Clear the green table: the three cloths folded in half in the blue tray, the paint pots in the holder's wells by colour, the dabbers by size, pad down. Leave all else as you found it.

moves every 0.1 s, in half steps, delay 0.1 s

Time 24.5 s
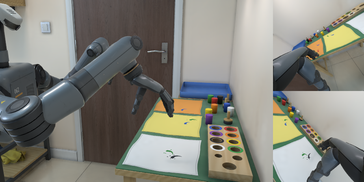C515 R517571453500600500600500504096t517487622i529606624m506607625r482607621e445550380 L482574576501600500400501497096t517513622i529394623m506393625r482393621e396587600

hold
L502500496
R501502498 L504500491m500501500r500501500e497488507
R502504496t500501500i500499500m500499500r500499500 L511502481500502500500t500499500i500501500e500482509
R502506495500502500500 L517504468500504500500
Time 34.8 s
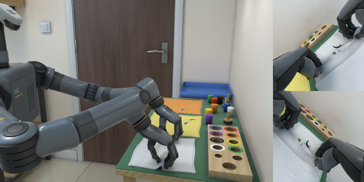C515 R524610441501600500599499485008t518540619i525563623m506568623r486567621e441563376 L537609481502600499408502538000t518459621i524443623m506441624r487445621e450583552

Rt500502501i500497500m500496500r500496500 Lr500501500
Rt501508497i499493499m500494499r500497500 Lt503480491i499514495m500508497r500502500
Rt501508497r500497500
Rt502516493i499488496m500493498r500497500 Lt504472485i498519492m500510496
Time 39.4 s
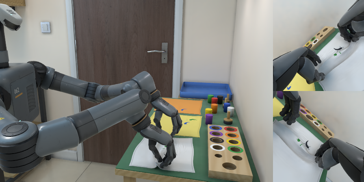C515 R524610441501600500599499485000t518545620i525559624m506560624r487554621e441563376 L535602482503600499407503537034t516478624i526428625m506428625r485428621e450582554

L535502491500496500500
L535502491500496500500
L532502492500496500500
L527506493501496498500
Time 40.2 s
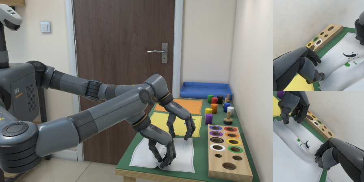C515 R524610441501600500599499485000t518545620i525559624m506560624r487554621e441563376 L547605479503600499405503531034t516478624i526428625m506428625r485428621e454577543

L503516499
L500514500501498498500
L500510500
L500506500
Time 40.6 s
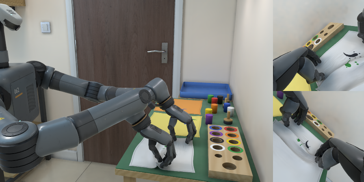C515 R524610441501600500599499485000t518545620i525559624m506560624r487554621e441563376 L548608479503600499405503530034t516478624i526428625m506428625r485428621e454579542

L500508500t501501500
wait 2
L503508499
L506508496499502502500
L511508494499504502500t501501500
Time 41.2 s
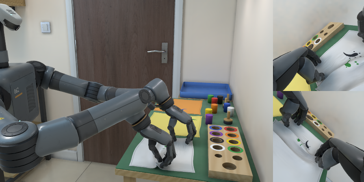C515 R524610441501600500599499485000t518545620i525559624m506560624r487554621e441563376 L548608479503600499405503530035t516479623i526428625m506428625r485428621e454579542

L514506493500506500500
L517508492499508497500t502497500
L517506490498508499500t502496500i500501500m500501500r500501500
L517508490500506500500t502490499i500503499r501506500
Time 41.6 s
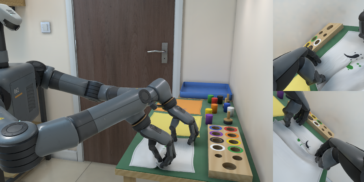C515 R524610441501600500599499485000t518545620i525559624m506560624r487554621e441563376 L550608477503600499406503534042t516486624i526428625m506428625r485428621e454577539

L519508491499506497500t501485498i500506499m500503499
L519508491499508497500t502480497i499507499m500504499
L519508491498508499500
L517506490500508500500t500500501i501494501m500497501r499494500
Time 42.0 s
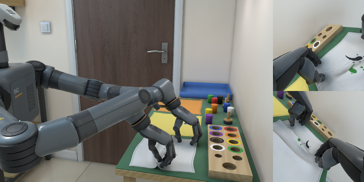C515 R524610441501600500599499485000t518545620i525559624m506560624r487554621e441563376 L554608475503600499408503539030t516479623i525434624m506431624r486433621e456574535

L515506491500506500500
L514506493498504499500t500507502
L510508498498504499500t500505500
L504508500
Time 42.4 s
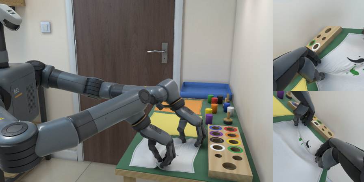C515 R524610441501600500599499485000t518545620i525559624m506560624r487554621e441563376 L557608473502600498410503543034t516479624i526428625m506428625r485428621e456570529

hold
L502508501
Lt500499500
hold
L502504501
L502498501500498500500t500498501
L499486502
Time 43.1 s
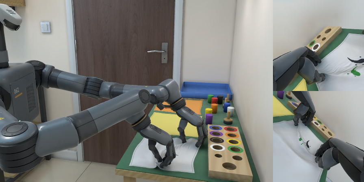C515 R524610441501600500599499485000t518545620i525559624m506560624r487554621e441563376 L557608473503600498410503544037t517481623i526428625m506428625r485427621e456570529

L496476505501498498500t500498500
L483476510501496498500
L469484515500496500500
L459492519499496502500e491524559
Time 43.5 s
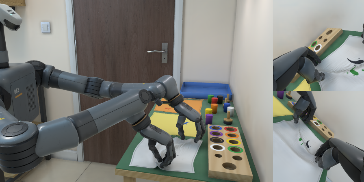C515 R524610441501600500599499485000t518545620i525559624m506560624r487554621e441563376 L554604475504600499409504542034t517479624i526428625m506428625r485427621e456571533

L456496520500496500500
L459500519500496500500
L462502516
L467502514500498500500
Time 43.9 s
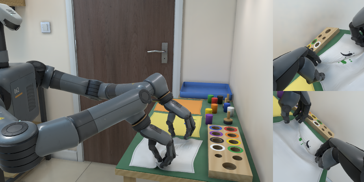C515 R524610441501600500599499485000t518545620i525559624m506560624r487554621e441563376 L545603479504600498408504539034t517479624i526428625m506428625r485427621e454577545

L473502512500498500500
L482508507499498502500
L487510505
L493510501
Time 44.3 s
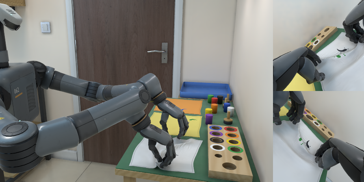C515 R524610441501600500599499485000t518545620i525559624m506560624r487554621e441563376 L540604481504600498408505538034t517479624i526428625m506428625r485427621e451580551

L497508501
Rm500487494
hold
hold
L500504500
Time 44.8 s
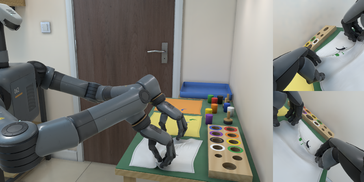C515 R524610441501600500599499485000t518545620i525559624m506560624r487554621e441563376 L539605481504600498408504538034t517479624i526428625m506428625r485427621e451582551

L500506500
L498508499
L498510499
L499510502
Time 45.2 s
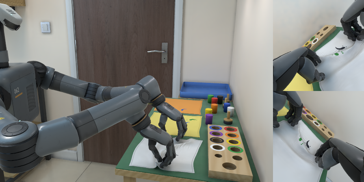C515 R524610441501600500599499485000t518545620i525559624m506560624r487554621e441563376 L539607481504600498408504538034t517479624i526428625m506428625r485427621e451582552

L499510502
L500508500
L500506500
L500504500
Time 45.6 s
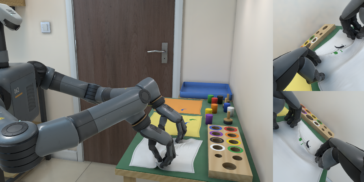C515 R524610441501600500599499485000t518545620i525559624m506560624r487554621e441563376 L539608481504600498408504538034t517479624i526428625m506428625r485427621e450583552

L500506500
hold
Lm500501500r500502500
Lt501496499i500502499m500502499r501507500
L500506500t501491498i500505499m500503499
L500506500499500497500t501484497i499509499m500505499
Lt502476493i499512497m500506498r500501500
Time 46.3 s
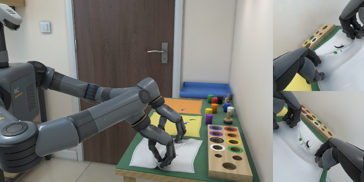C515 R524610441501600500599499485000t518545620i525559624m506560624r487554621e441563376 L538609481504600498408504538028t517475623i526431624m506430624r486433621e450583552

Lt503473491i499514496m500508498r500501500
Lt502483494m500507498r500503500
Lt501495500i500504500m500504500r500504500
L500500500499500497500t500499500i500503500r500505500
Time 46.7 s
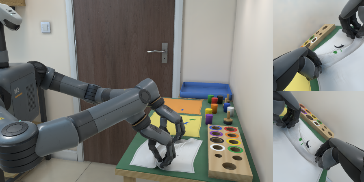C515 R524610441501600500599499485000t518545620i525559624m506560624r487554621e441563376 L538609481505600498408505538000t518456618i525440622m506438622r486436621e450584552

Lt500501501i500503500r500504500
Lt499503501m500502500r500504500
Lt499505502i500501500m500501500r500501500
L502502501501500498500t499512505i500497502m500499502r500497500
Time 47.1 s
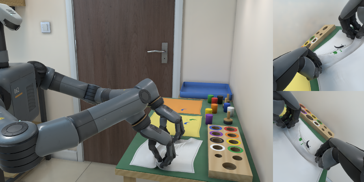C515 R524610441501600500599499485000t518545620i525559624m506560624r487554621e441563376 L538609481506600497408507538001t518458620i525441623m506439623r486441621e449584553

Lt499506503i500496501m500498501r500501500
L499502502t500498500i500501500m500500501
L499504502498500499500t501490497i500506498m500503499r500504500
Lt501489496i499507498m500504498
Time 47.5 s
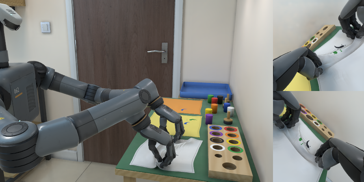C515 R524610441501600500599499485000t518545620i525559624m506560624r487554621e441563376 L538609481507600497408507538005t517461622i525440624m506438624r486441621e449584553

Lt501487495i499507498m500505498
Lt502486494i499509497m500505498
L500502500499500497500t502481491i499511496m500507498
Lt503477488i499514494m500508497r500501500
Lt504475487i499515494m500509497
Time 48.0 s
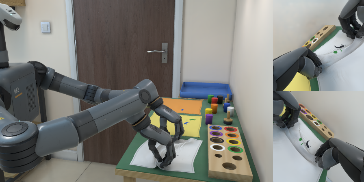C515 R524610441501600500599499485000t518545620i525559624m506560624r487554621e441563376 L538609481508600496408509538000t518457621i525442623m506440623r487443621e449585554

Lt504472485i499517493m500510496
Lt505470483i498519492r500501500
Lt505469482i498520491m500511495
L500504500499500497500i498521491r500501500
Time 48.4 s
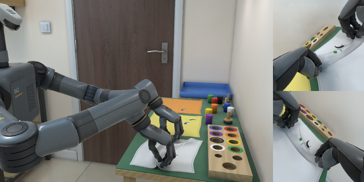C515 R524610441501600500599499485000t518545620i525559624m506560624r487554621e441563376 L538609481509600496408509538000t518457621i525442624m506441624r487444621e448585554

Lr500501500
Lm500512495r500501500
Lt505469481r500501500
Lt505468481
Li498522490r500501500
hold
Lm500512495
hold
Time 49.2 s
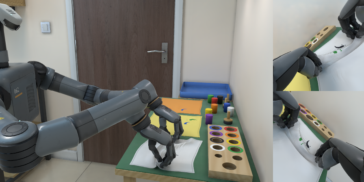C515 R524610441501600500599499485000t518545620i525559624m506560624r487554621e441563376 L538609481510599496408511538000t518457621i525442624m506441624r487447621e448586554

hold
R500498500 L502500501
R500486500e500486500 L502488501e502480501
R502470501e500468500 L501470498e502462501
R500454500e500456500 L498452499e503452499
R498444499e500450500 L498444499e503450499
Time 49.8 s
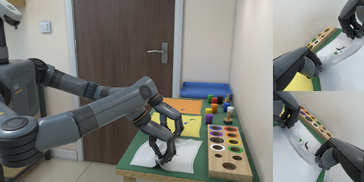C515 R524605441501600500599499485000t518545620i525559624m506560624r487554621e441560376 L539604481510599496408511538000t518457621i525442624m506442624r487447621e448582554

R500444500e500450500 L500444500e503450499
R500450500e500452500 L500450500e503454499
R500458500e500458500 L500458500e501458498
R500462500e500460500 L500462500e501460498
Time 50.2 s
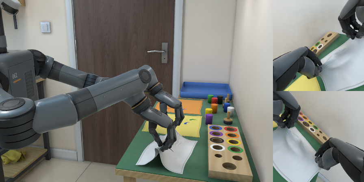C515 R524594441501600500599499485000t518545620i525559624m506560624r487554621e441549376 L538593481510599496408511538000t518457621i525442624m506442624r487447621e449571554

R500470500e500464500 L500472500e498464499
Re500478500 Le498478499
L500498500
hold
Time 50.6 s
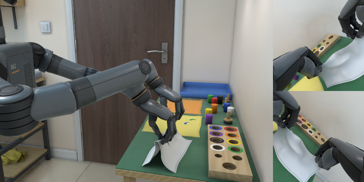C515 R524589441501600500599499485000t518545620i525559624m506560624r487554621e441542376 L538588481510599496408510538000t518457621i525442624m506442624r487447621e448564554

L500498500
R500496500
hold
R500494500 L500494500500498500500
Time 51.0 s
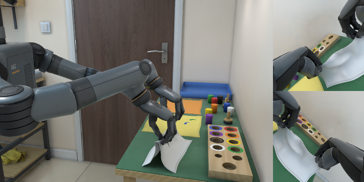C515 R524589441501600500599499485000t518545620i525559624m506560624r487554621e441542376 L538588481510599496408511538000t518457621i525442624m506442624r487447621e448564554

R498490499501500498500 L500490500
R497480501502498496500 L498480499501498498500
R496472500502498495500 L497472501502496496500
R496460500501498492500 L497462503502496495500
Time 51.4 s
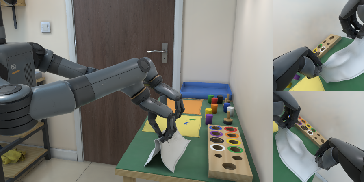C515 R524587441502600500599498486000t518545620i525559624m506560624r487554621e440541375 L538586481510599496408511537000t518457621i525442624m506442624r487447621e449564554

R493454501501496492500 L495454502502496495500
R488450503502494490500 L491450505502494495500
R482450505502494490500 L486450507502492495500
R474454508504494491500 L480454511502490495500r500501500
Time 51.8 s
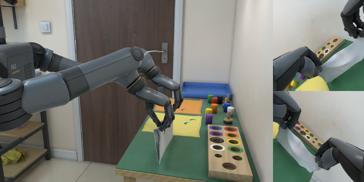C515 R522576441510599502599490489000t518545620i525559624m506560624r487554621e438538372 L537576482515599498407515533000t518457621i525442624m506442624r487447621e449561555

R469458515504494491500 L475458513502490495500
R467464516504494491500 L474464515502490495500
R467468516504494491500 L474468515504492495500
R469474515503494493500 L477474512504492495500
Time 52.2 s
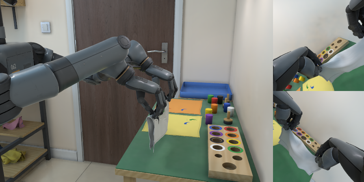C515 R516567445517598506598484493000t518545620i525559624m506560624r487554621e434534369 L532567485519598501405518526000t518457621i525442624m506442624r487447621e449560558

R475478513502496495500 L481478509502494496500
R483484510502498496500 L486486507501496498500
R489490506501498498500 L491490505
L497496503502498501500
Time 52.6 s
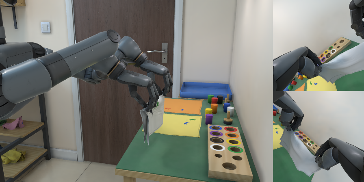C515 R511563447521598508598480496000t518545620i525559624m506560624r487554621e432532367 L528563487522598504405520523000t518457621i525442624m506442624r487447621e449560560

hold
R500500500
hold
hold
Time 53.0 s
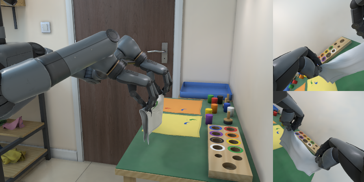C515 R511563447521598508598480496000t518545620i525559624m506560624r487554621e431532367 L528562487521598504405520522000t518457621i525442624m506442624r487447621e449559560

hold
hold
hold
hold
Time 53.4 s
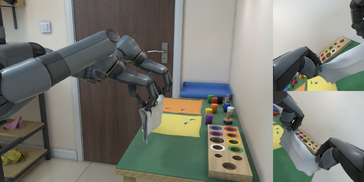C515 R511563447521598508598480496000t518545620i525559624m506560624r487554621e431532367 L528562487521598504405520522000t518457621i525442624m506442624r487447621e449559560

hold
hold
hold
hold
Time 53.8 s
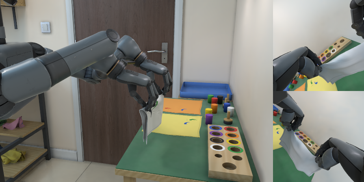C515 R511563447521598508598480496000t518545620i525559624m506560624r487554621e431532367 L528562487521598504405520522000t518457621i525442624m506442624r487447621e449559560

hold
hold
hold
hold
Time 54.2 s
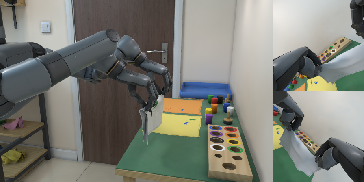C515 R511563447521598508598480496000t518545620i525559624m506560624r487554621e431532367 L528562487521598504405520522000t518457621i525442624m506442624r487447621e449559560

B500500502
B501500507
B501500516
B501500525
R500500504 L500500504 B502500533
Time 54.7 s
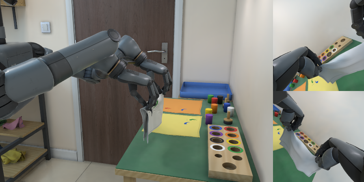C515 R512563450520598509598480498000t518545620i525559624m506560624r487554621e434532368 L528562490521598505404520520000t518457621i525442624m506442624r487447621e447559561

B503500539
B503500545
B503500551
B504500557
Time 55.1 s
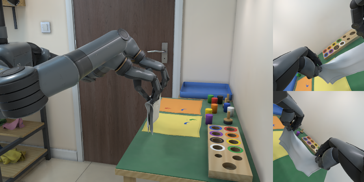C515 R515563467519598511598480509000t518545620i525559624m506560624r487554621e447532377 L527562509521598507402520509000t518456621i525442624m506442624r487447621e439559570

Lm500512494 B504500563
R500500504 L498500504 B504500568
Lt505468481 B504500573
B505500576
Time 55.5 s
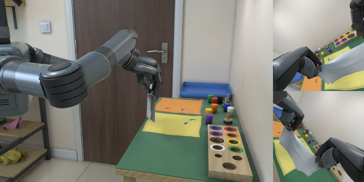C515 R517563495517598514594480527000t518545620i525559624m506560624r487554621e467532394 L520562539519598511402520491000t517456621i525442624m506442624r487447621e422559583

B505500579
B505500582
B506500584
B506500585
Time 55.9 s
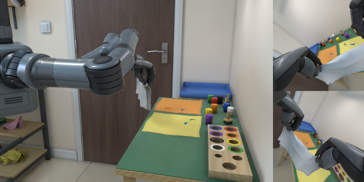C515 R511563531513598518585480548000t518545620i525558624m506560624r487554621e486532421 L504562574516598515407520469000t517456621i525442624m506442624r487447621e399559593

B505500585
B505500585
B506500583
R498498499 B506500581
